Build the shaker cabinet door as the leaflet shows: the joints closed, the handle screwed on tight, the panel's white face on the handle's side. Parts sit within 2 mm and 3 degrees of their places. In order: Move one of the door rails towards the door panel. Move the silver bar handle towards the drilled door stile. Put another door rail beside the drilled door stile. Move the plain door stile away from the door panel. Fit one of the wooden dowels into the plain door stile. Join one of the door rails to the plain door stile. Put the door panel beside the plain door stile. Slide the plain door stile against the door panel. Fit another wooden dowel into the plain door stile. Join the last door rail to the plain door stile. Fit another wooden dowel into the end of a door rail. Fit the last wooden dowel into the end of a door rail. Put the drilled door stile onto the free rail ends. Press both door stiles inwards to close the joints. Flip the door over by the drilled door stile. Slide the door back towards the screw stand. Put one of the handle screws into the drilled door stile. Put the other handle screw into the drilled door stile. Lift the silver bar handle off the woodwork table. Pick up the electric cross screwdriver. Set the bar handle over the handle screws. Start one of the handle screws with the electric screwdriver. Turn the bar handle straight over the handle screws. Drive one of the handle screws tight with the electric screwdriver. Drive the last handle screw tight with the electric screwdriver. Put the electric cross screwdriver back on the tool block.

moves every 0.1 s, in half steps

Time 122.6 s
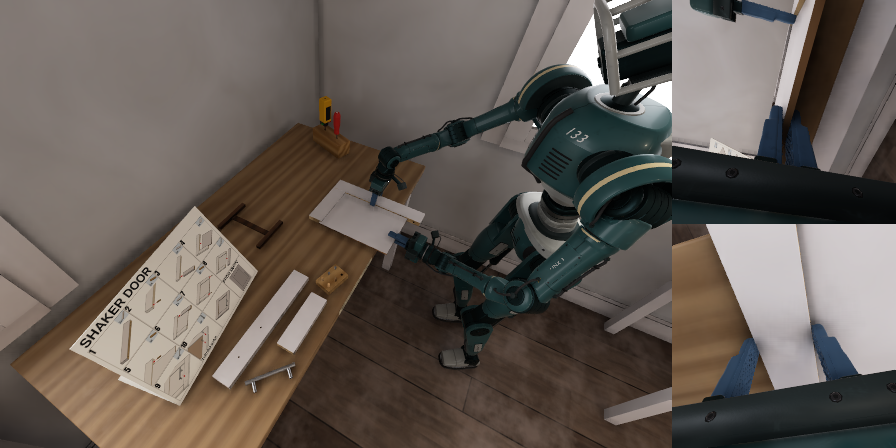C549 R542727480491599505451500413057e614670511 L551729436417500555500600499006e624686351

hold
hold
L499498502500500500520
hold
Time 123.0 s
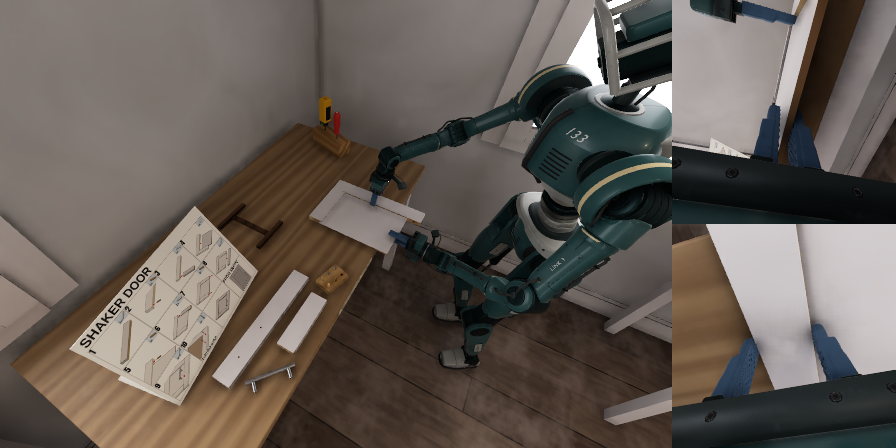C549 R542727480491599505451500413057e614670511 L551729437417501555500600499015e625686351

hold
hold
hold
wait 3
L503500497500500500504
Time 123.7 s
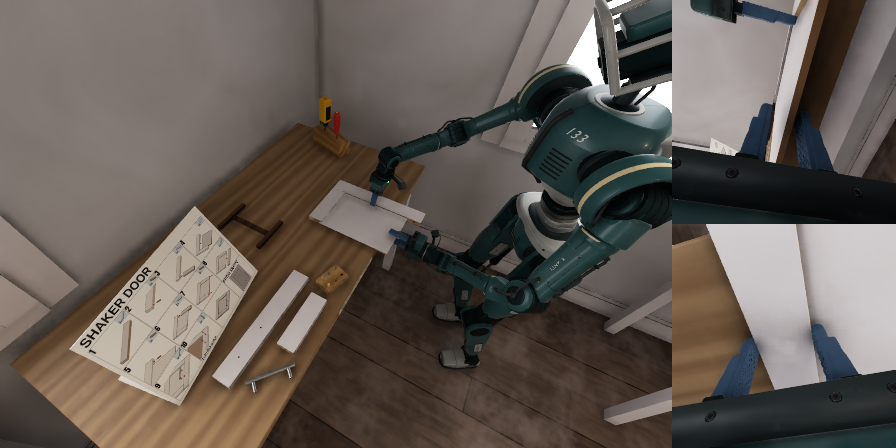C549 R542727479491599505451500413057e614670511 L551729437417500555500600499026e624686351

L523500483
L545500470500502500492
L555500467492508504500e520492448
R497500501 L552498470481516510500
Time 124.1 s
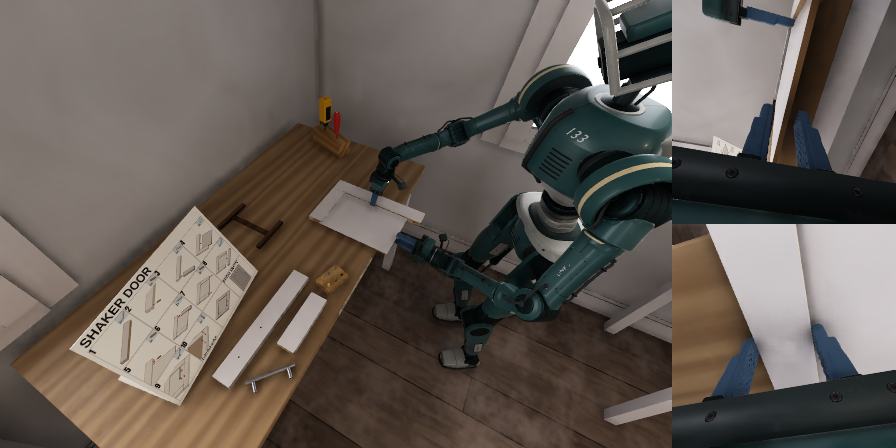C549 R542727479491599505451500413057e614670511 L559729432418501557499600497022e628686344

R477500511 L543498477464528521500
R455500524 L539500482451538529500
R441500533 L534500483442542534500
R442500534 L535502481442542536500
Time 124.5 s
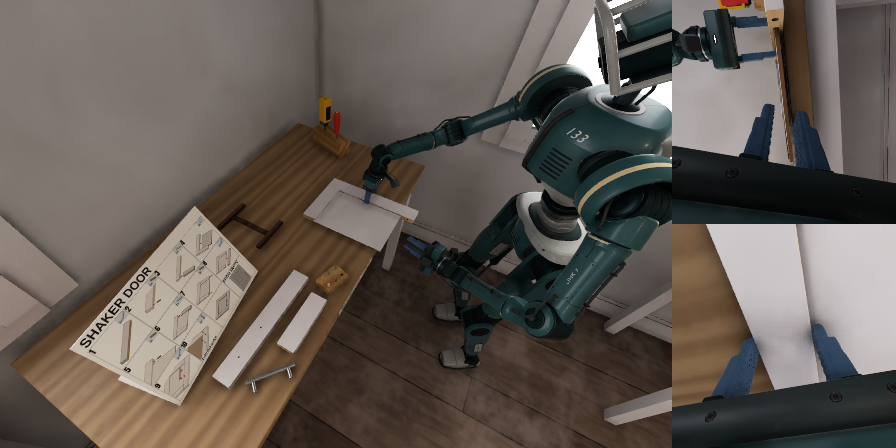C549 R535727483491599505451500413057e609666508 L568729427433508574477592469022e626679331

R443500532 L534502477443544538500
R443500532 L534506472444544537500
R443500532 L532508467445542539500
R448500530501500503515 L531508462447540540500
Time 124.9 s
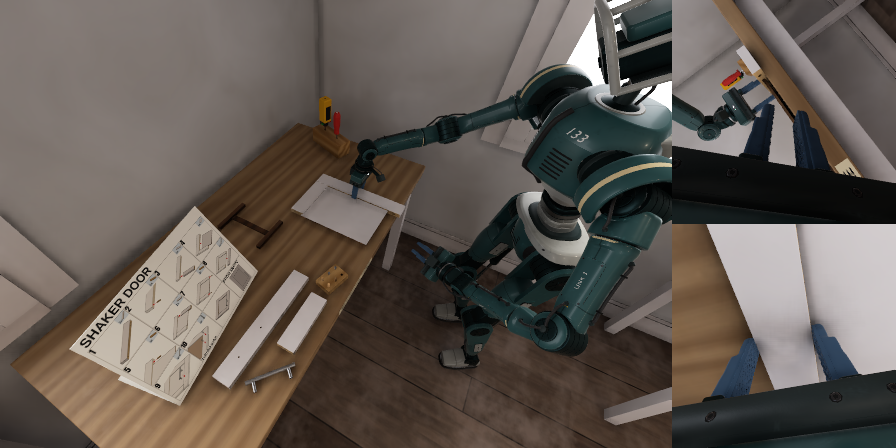C549 R523727490491600505451500413057e600659501 L575730421454526585441562449022e623670319

R467500520 L528508459446540542500
L525510456444540541500
R497500501500502500500 L522508453444540541500
L520508448446540542500
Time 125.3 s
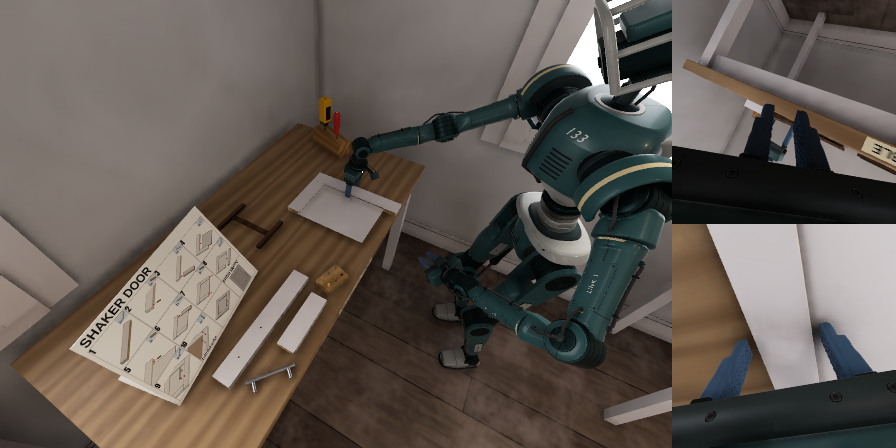C549 R518728493491599505451500413072e596655497 L580732412468548581413519454022e623662311

L515508444446540542500
R502494501 L511508442446538542500
R502462501 L508504439444538541500
R505432498499496502460 L507502434442538540500e513472477
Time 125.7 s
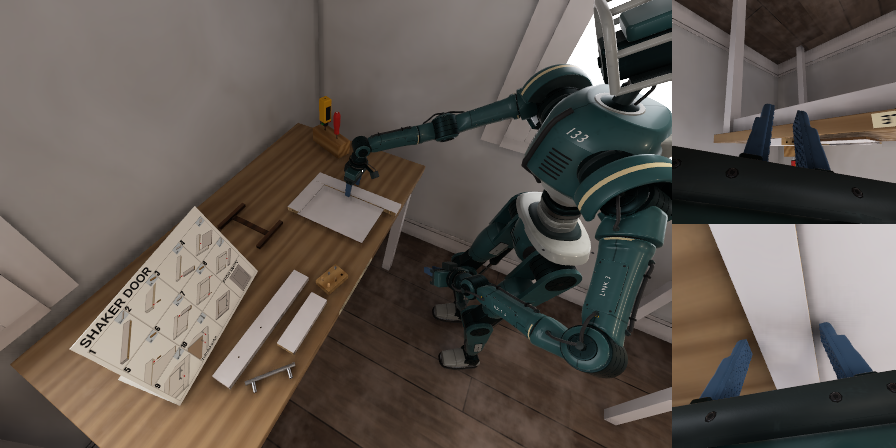C549 R518725493491599505450500413072e597656499 L583733400471569566404477482022e625655305

R522432487499478504460 L502498432442538540500e512472479
R545454476495458507460 L500496432442538540500
R565480462494440511467 L494490430443536538500
R578496457493428512500e570532571 L493484427441534538500
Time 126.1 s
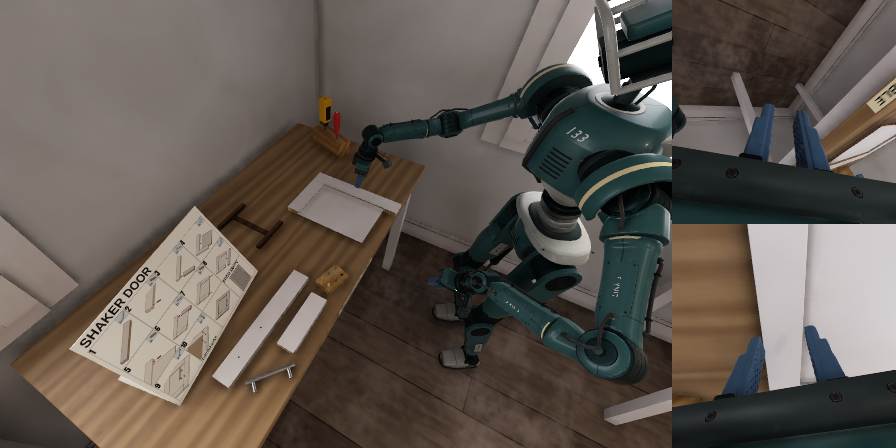C549 R526714488485599500475496403039e606660512 L583732385464583543416451524022e627649301

R587504451493422512500e568522568 L489480426438534539500
R587504451493422512500 L487476427437532538500
R587504449492422510500 L485470426437528536500
R588504447492422510500 L484462423435526538500
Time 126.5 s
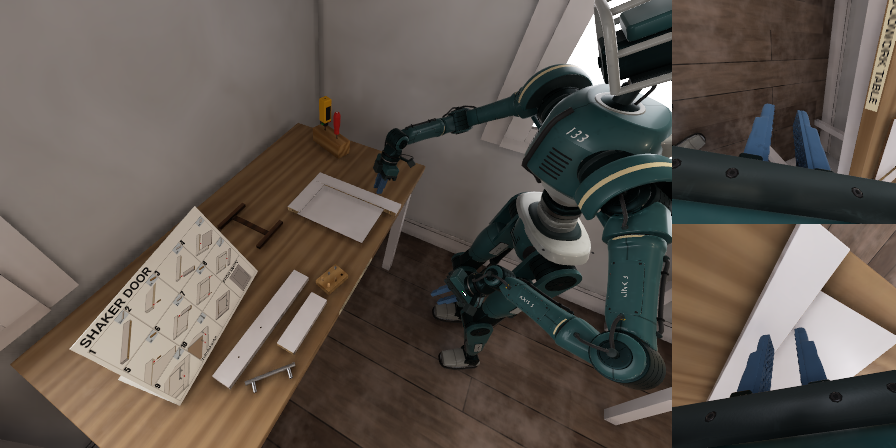C549 R545714478480597485531492405024e620664525 L580726369447583515442451565022e629645298

R587504449491424512500 L485456426434524535500
R589504450491422514500 L484450428432522534500
R588502452493422512500 L486444429431518536500
R588502452493422512500 L487442431434514535500
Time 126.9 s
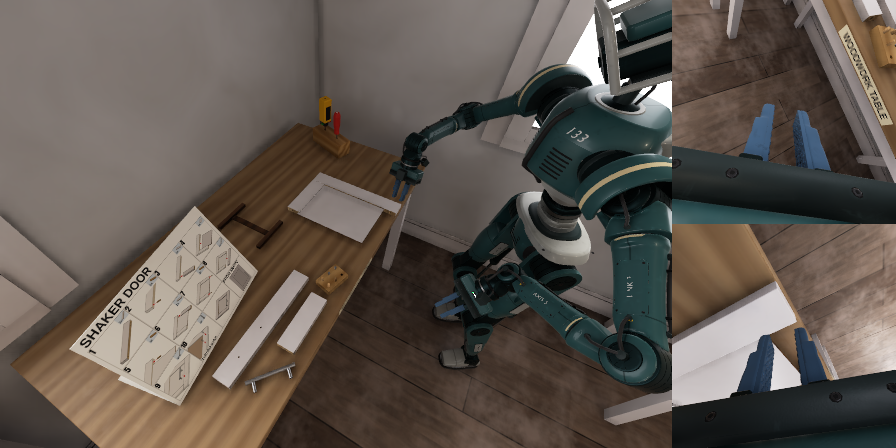C549 R563714467484594470578493437024e630663532 L577716354427567488465478591022e631642296

R590502453493424512500 L492452448447510527500
R590504454493426512500 L494466466463506518500
R569502464495442509500 L498482482481504510500
R545502476496460505500
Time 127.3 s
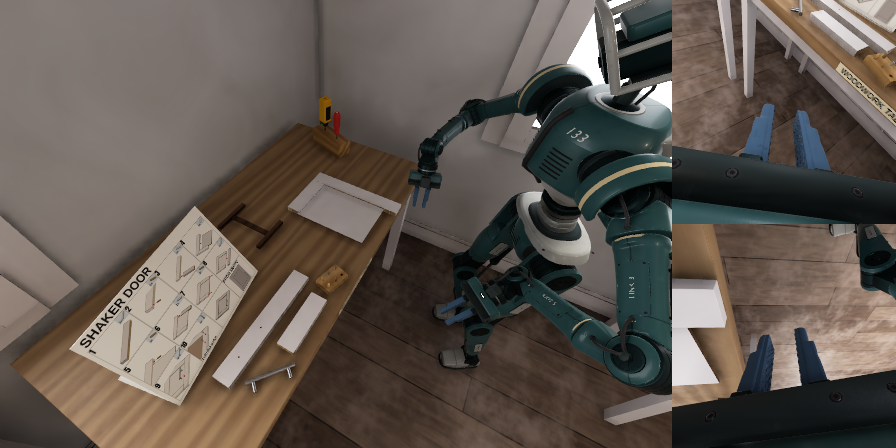C549 R581715458494591459599499483024e635662536 L575708346417550476472500596022e632642295

R521500489497480501500
L499502502
R502500501
hold
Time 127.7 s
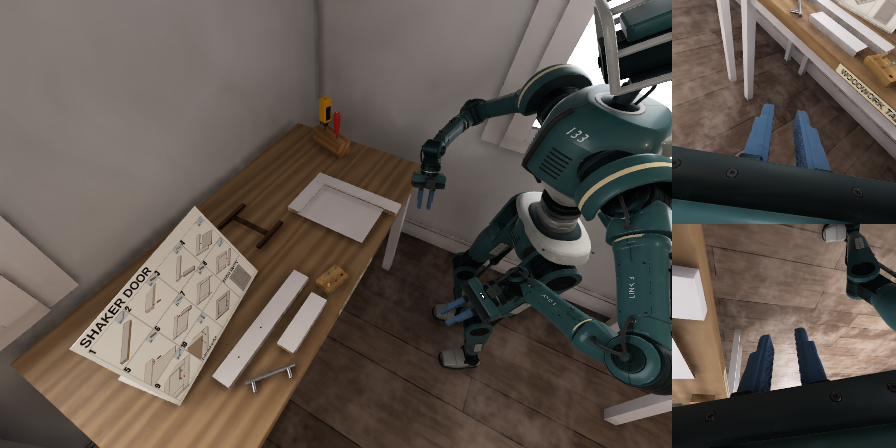C549 R584715457497591458600500492024e635662536 L575708345417550476472500596022e632642295

hold
hold
L500502500
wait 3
B502501496
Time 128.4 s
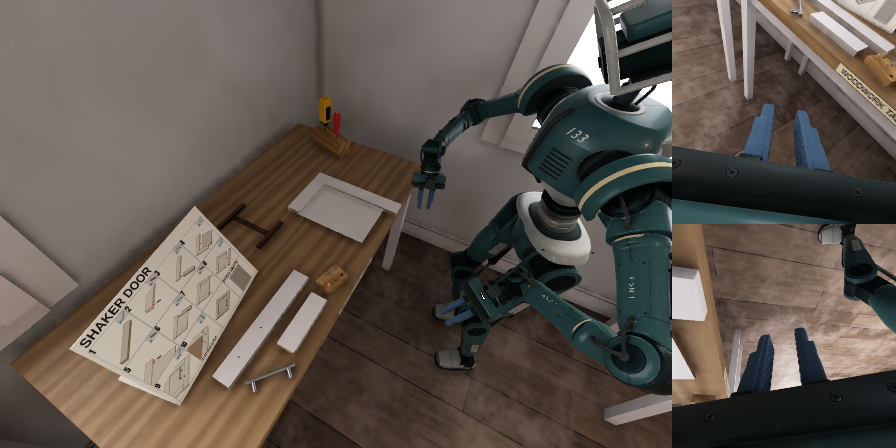C549 R584715457497591458600500492024e635662536 L575708345417550476472500596022e632642295

B509504485
B519509470
R496502499500500500500 B530513454
B538516441
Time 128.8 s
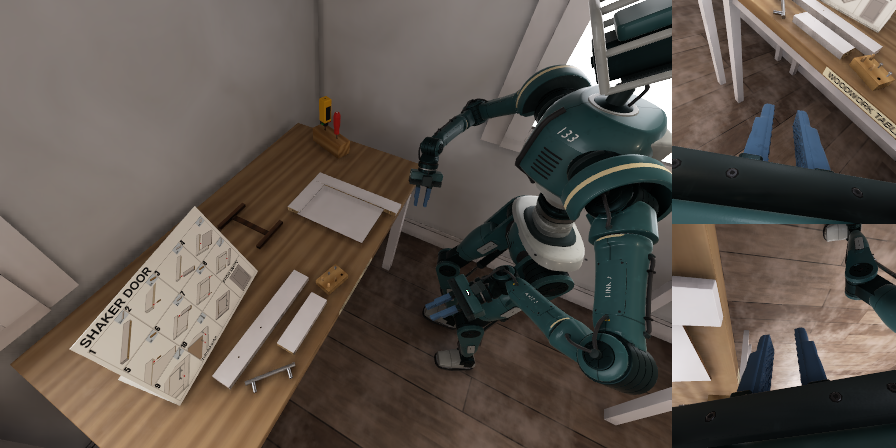C549 R580715461493591458599500484024e637662536 L563708350415550483480500598022e615642296

B543517433
B546519428
B545518429
R500500500 B542517434
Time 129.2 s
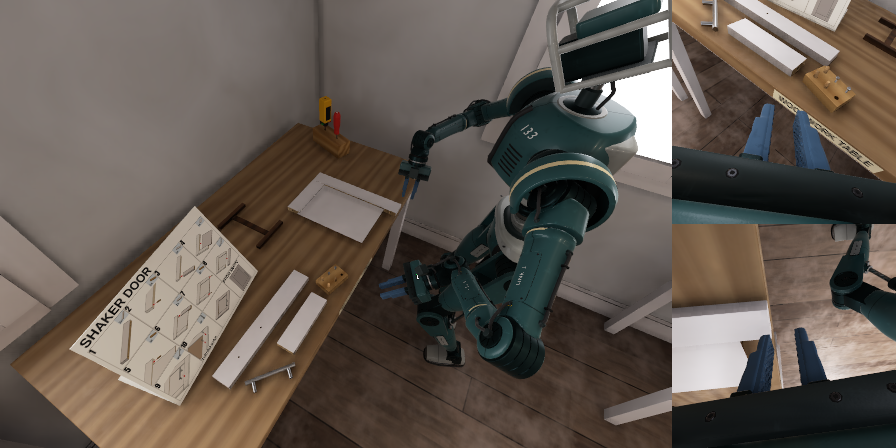C549 R569715472485591461593500464024e641662534 L530708368413550500500500600022e571642304

B537515442
B530513452
B520509467
B509504484
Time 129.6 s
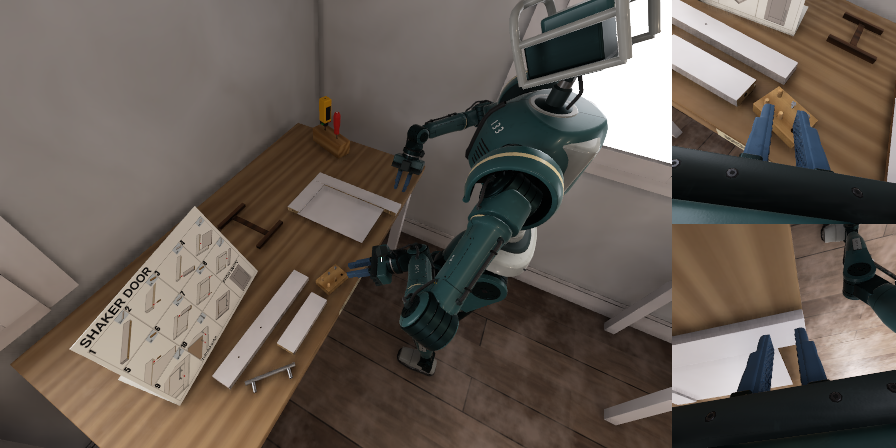C549 R564715482480591463587500451024e644662533 L510709384414550512515500599022e542642315

hold
hold
L500500500
hold
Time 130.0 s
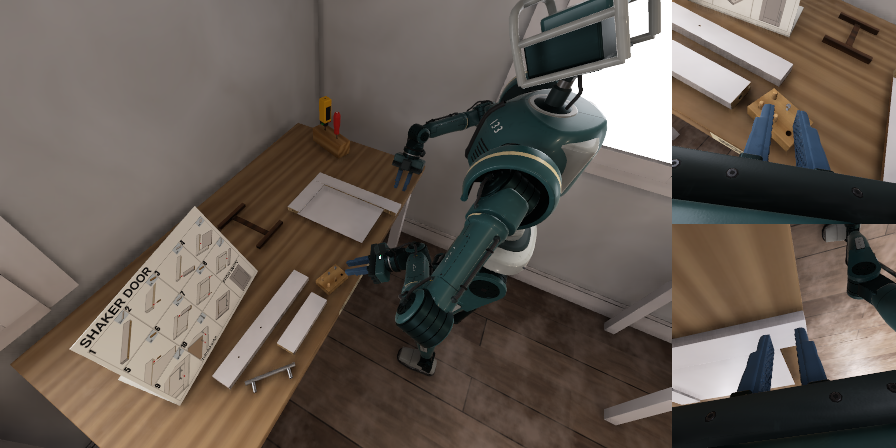C549 R565715482479591463587500451024e644662533 L510708385414550513515500599022e541642315

hold
hold
L485528499500500500495
L470556500
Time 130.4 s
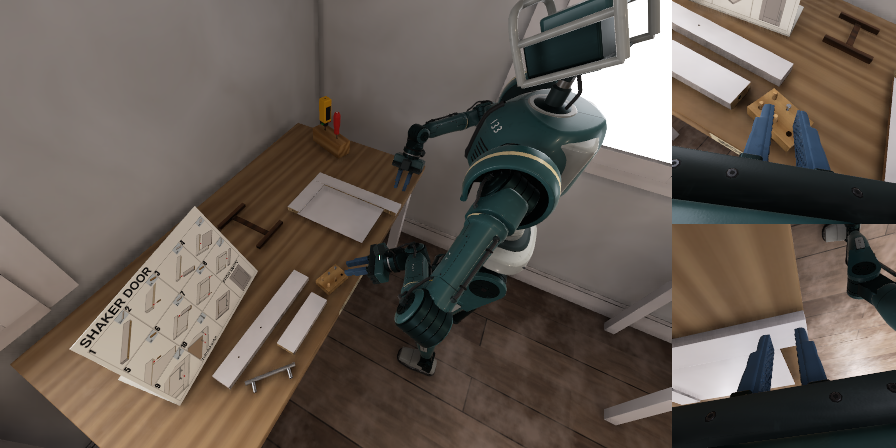C549 R565715482479591463587500451024e644662533 L509710385414550513515500599020e541643316

L467562498
L472550500
L478536501
L484524503
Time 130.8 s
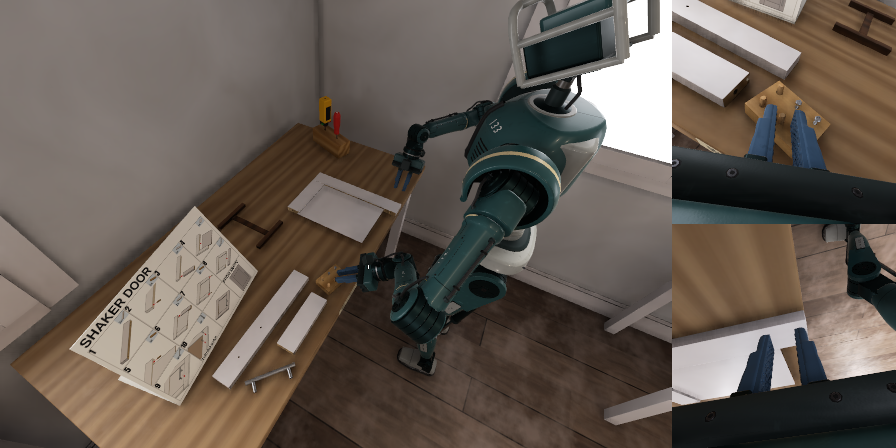C549 R564715482479591463587500451024e644662533 L503721385414550513515500599017e540648319

L489514502
L493508502
hold
hold
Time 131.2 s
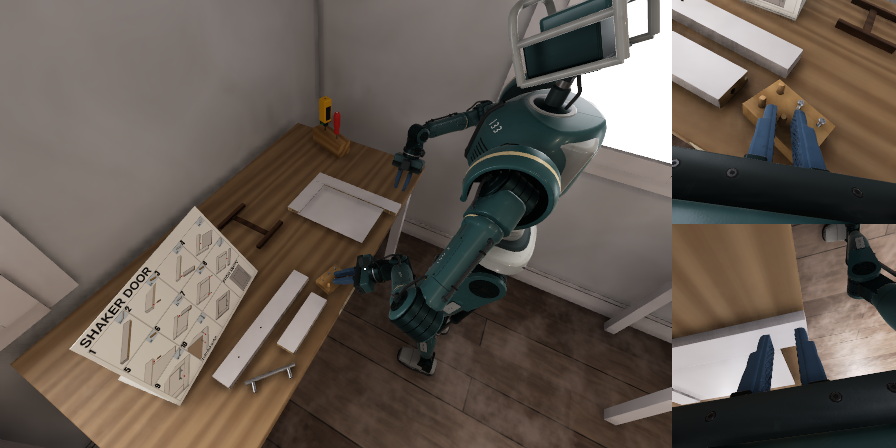C549 R564715482479591463587500451024e644662533 L501723385414550513515500599017e539649320

hold
hold
hold
L501500498
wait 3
L500500500500500500483
hold
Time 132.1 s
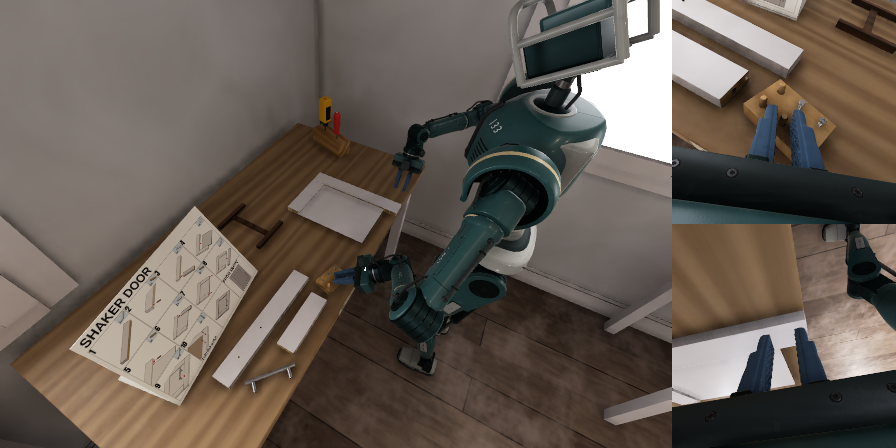C549 R564715482479591463587500451024e644662533 L501723385414550513515500599010e540648320

hold
hold
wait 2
L500494500
L500484500
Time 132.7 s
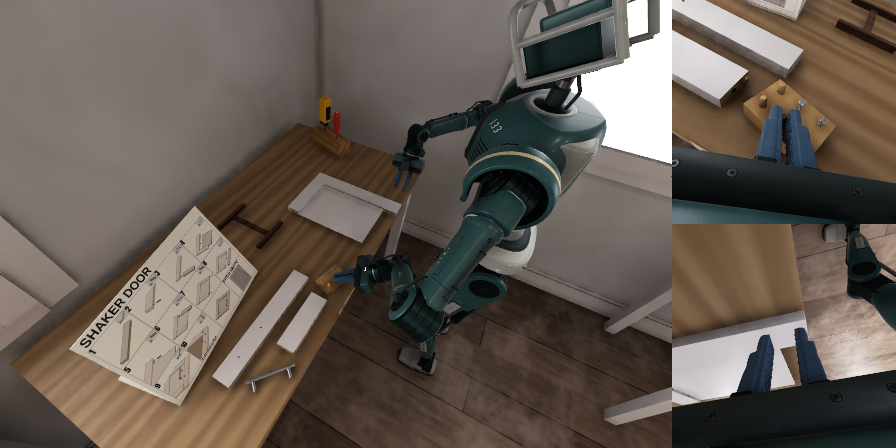C549 R564715482479591463587500451024e644662533 L501723385414550513515500599006e540648320

L500466500
L500454500
L500454500
L500464500
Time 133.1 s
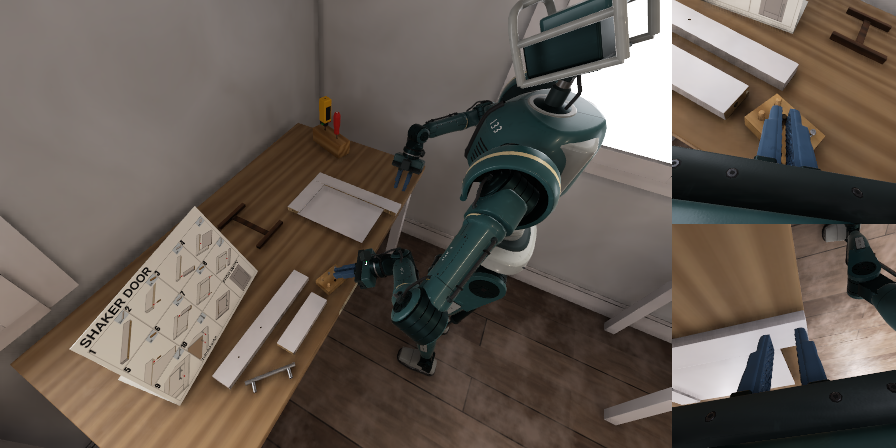C549 R564715482479591463587500451024e644662533 L501715385415550513515500599006e540644317

L500478500
hold
hold
hold
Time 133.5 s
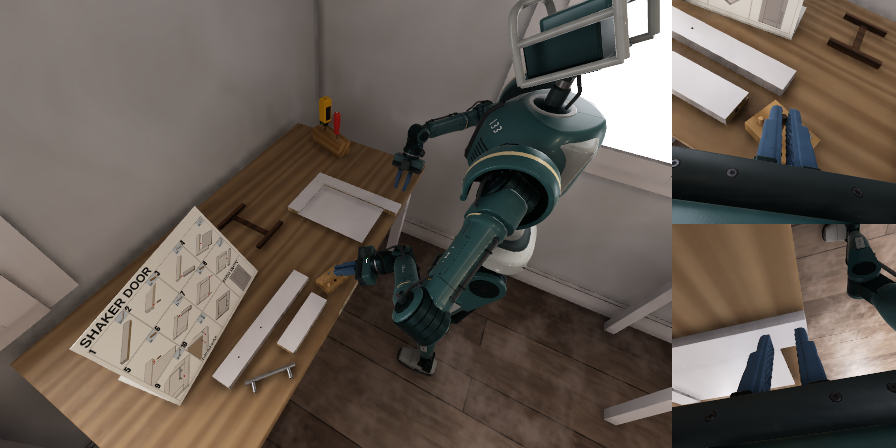C549 R564715482479591463587500451024e644662533 L501712385414550513515500599006e540642316

L526508540514484475500
L553512580526468448500e471538549
L569512602531462435500
L569512602530462437500
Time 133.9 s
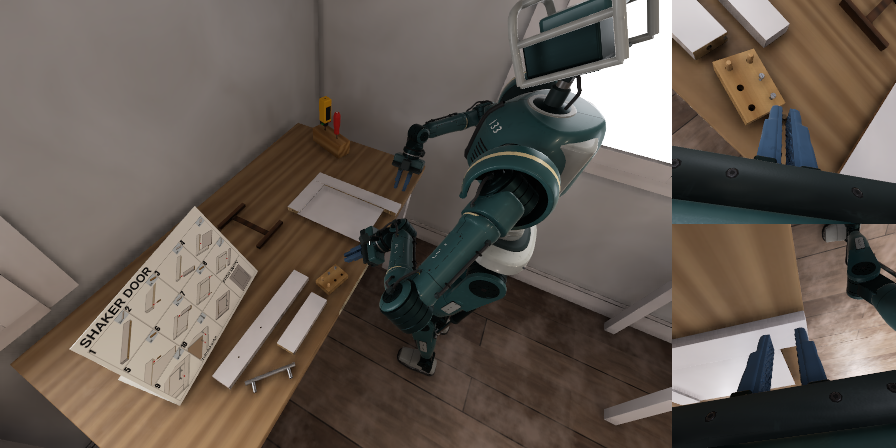C549 R564715482479591463587500451024e644662533 L512714401435575507490482598006e535649325

L571512601530462437500
L572508604531460435500
L574506605531460435500
L573506606531460435500
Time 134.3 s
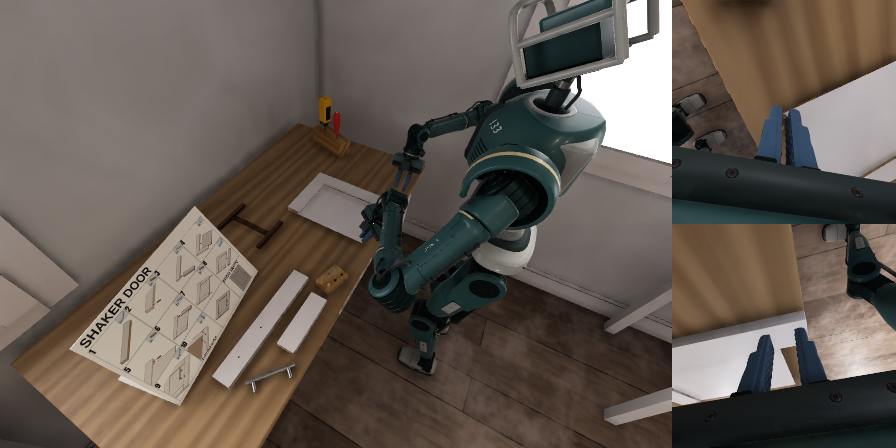C549 R564715482479591463587500451024e644662533 L527716423472595512452475584006e532659340

L573504606533462435500
L573502608533462435500
L571500608532460437500
L568498604529462438500
